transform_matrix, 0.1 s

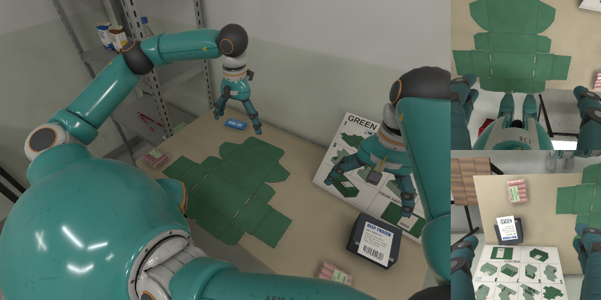R 378 -410 1144, 0 0 -100, 0 100 0, 126, tips 0 -74 146, 12 73 147, -12 73 147. L 434 -34 1135, 1 -1 -100, 0 -100 1, 126, tips 0 74 146, 12 -73 147, -12 -73 147. Base. Camera -14 -390 1573, 53 49 -70, 63 -78 -7
right matrix: -1.000 0.003 0.002 0.378 0.003 1.000 -0.002 -0.410 -0.002 -0.002 -1.000 1.144; gripper: 0.126; thumb: 0.000 -0.074 0.146; index: 0.012 0.073 0.147; middle: -0.012 0.073 0.147
left matrix: 1.000 0.000 0.006 0.434 0.000 -1.000 -0.006 -0.034 0.006 0.006 -1.000 1.135; gripper: 0.126; thumb: 0.000 0.074 0.146; index: 0.012 -0.073 0.147; middle: -0.012 -0.073 0.147
base: 0.000 0.000 0.000

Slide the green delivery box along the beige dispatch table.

right matrix: -1.000 0.003 0.001 0.379 0.003 1.000 -0.004 -0.408 -0.001 -0.004 -1.000 1.145; gripper: 0.107; thumb: 0.000 -0.063 0.146; index: 0.012 0.061 0.147; middle: -0.012 0.061 0.147
left matrix: 1.000 0.000 0.002 0.426 0.000 -0.999 -0.045 0.014 0.002 0.045 -0.999 1.090; gripper: 0.107; thumb: 0.000 0.063 0.145; index: 0.012 -0.061 0.147; middle: -0.012 -0.061 0.147
